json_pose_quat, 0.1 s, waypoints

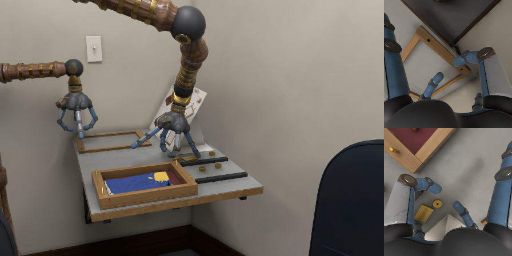R 497 -478 37, -17 21 -96, 77 64 0, 48, tips 0 -34 163, 144 0 159, 0 34 162, -144 0 159. L 576 -27 72, 0 0 -100, -59 80 0, 40, tips 0 30 163, 144 0 159, 0 -30 163, -146 0 158. Base. Camera -886 -980 587, 92 26 -29, 28 -96 1
{"right": {"position": [0.497, -0.478, 0.037], "rotation": [0.120, -0.422, -0.897, -0.058], "gripper": 0.048, "thumb": [0.000, -0.034, 0.163], "index": [0.144, 0.000, 0.159], "middle": [0.000, 0.034, 0.162], "ring": [-0.144, 0.000, 0.159]}, "left": {"position": [0.576, -0.027, 0.072], "rotation": [0.002, -0.313, 0.950, -0.001], "gripper": 0.040, "thumb": [0.000, 0.030, 0.163], "index": [0.144, 0.000, 0.159], "middle": [0.000, -0.030, 0.163], "ring": [-0.146, 0.000, 0.158]}, "base": [0.000, 0.000, 0.000]}

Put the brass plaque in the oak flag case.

{"right": {"position": [0.492, -0.471, 0.037], "rotation": [0.122, -0.422, -0.896, -0.059], "index": [0.146, 0.000, 0.157], "middle": [0.000, 0.034, 0.163], "ring": [-0.147, 0.000, 0.156]}, "left": {"position": [0.575, -0.027, 0.072], "rotation": [0.001, -0.310, 0.951, 0.000], "index": [0.146, 0.000, 0.158]}}
